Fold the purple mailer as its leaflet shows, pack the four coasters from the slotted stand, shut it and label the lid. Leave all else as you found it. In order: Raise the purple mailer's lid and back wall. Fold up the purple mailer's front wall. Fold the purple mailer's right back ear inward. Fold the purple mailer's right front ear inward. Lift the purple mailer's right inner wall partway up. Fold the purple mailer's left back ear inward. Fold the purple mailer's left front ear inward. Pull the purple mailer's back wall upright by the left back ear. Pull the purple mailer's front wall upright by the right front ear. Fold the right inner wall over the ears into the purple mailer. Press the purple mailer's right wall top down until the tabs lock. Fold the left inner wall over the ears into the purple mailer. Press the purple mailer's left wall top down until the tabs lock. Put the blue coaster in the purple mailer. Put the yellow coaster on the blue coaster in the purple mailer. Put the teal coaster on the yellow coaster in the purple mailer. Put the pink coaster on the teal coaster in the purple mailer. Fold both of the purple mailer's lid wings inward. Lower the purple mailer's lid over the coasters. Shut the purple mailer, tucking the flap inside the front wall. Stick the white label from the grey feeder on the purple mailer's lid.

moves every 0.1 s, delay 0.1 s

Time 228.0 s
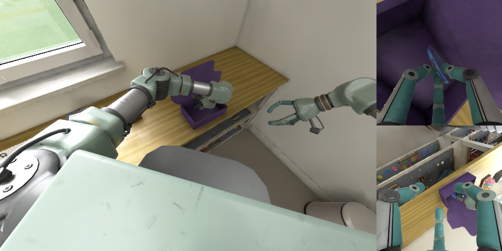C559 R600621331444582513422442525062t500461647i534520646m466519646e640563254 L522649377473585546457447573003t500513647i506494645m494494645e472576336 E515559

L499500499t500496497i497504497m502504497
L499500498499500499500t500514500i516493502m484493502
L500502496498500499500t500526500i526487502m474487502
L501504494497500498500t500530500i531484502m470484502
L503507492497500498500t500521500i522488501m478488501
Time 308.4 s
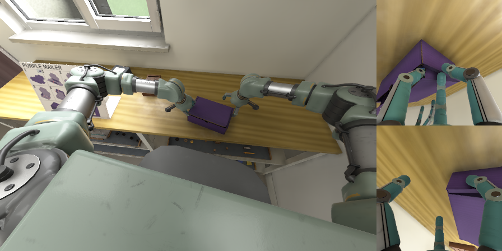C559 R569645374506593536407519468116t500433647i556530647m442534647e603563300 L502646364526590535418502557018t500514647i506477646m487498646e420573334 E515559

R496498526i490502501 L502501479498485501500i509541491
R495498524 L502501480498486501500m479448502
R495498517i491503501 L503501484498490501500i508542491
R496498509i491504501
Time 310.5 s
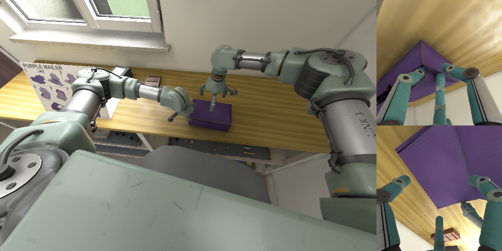C559 R532626363502600506407504464118t500433647i558534646m442534647e581549311 L502646359519590540407503538021t500514647i504475645m485495647e424576334 E515559

R499512485497499501500 L500495491m482450501
R500508490 L498494488
L496494487
L495494487498502502500i503547486m483452500
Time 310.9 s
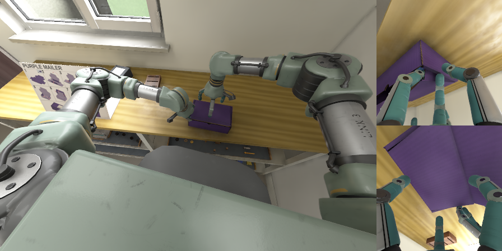C559 R531630359501600504407502463118t500433647i558534646m442534647e581551311 L501645356519590539408503538023t500514647i504473645m485492648e422575334 E515559

R501499498 L493495488i502548486m484453500
L486493491m485455500
L478492495m486456500
L473491500i501550485m487458499
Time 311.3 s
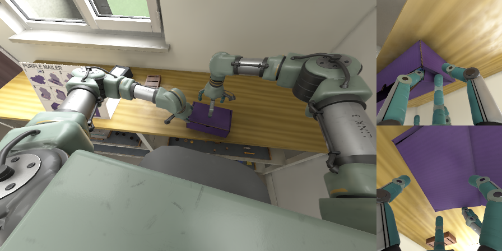C559 R531630359501600504407502463118t500433647i558534646m442534647e581551311 L497643353518591538408503539026t500514647i504471645m484488649e418573333 E515559

L471491505m488460499
L472492509i500551485m489463499
L473492512i499551484m491464499
L482494509m492466499
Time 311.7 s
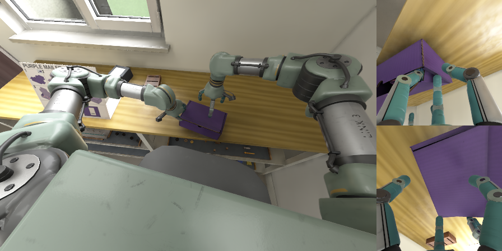C559 R532630359501600504407502463118t500433647i558534646m442534647e581551311 L487641355520591537408504540028t500514647i504471645m484485650e408570329 E515559

Li498552483m493467499
L498498501i497552483m494469499
Li497552482m495470499
Li496552482m496472499
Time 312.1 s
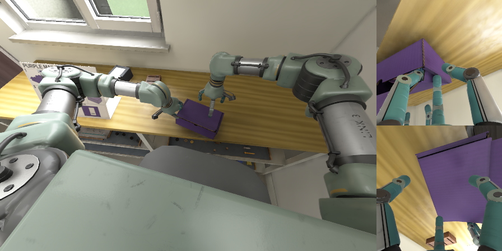C559 R532630359501600504407502463118t500433647i558534646m442534647e581551311 L485640357520591537408504540028t500514647i504471645m484485649e406569328 E515559

Li496552481m497473499
Li495553481m498475499
Li495553480m499476499
R501498498 Li494553480m500477499
Lm501479500
Li494553479m502480499
Li493553479m503481500
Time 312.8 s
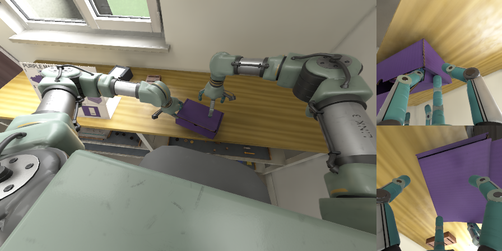C559 R532630359501600504407502463118t500433647i558534646m442534647e581551311 L485640357520591537409504540027t500514647i503471645m483486648e406569328 E515559

Lm504483500
Li493552479m505484500
Li493552478m506485499
Lm506485499
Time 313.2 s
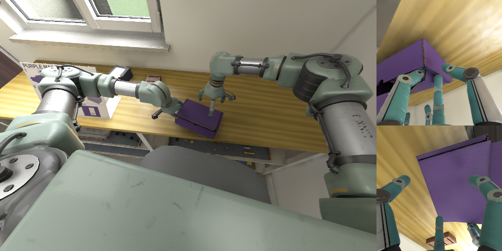C559 R532630359501600504407502463118t500433647i558534646m442534647e581551311 L485640357520591537408503540021t500514647i503477644m484491648e406569328 E515559

Lm507482499
hold
Lm508480500
Li492545479m508480499
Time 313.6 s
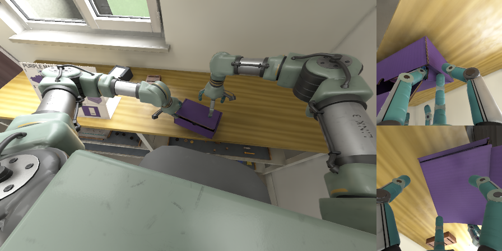C559 R532630359501600504407502463118t500433647i558534646m442534647e581551311 L485640357519591537408503540018t500514647i504480644m485494647e406569328 E515559

R498502500498503501500 L499501499m508479499
R493509503494507502500 L497507500m509479499
R488515506491511503500 L495512501i492544479m509478499
R485519508489513503500 L494514501i492543480
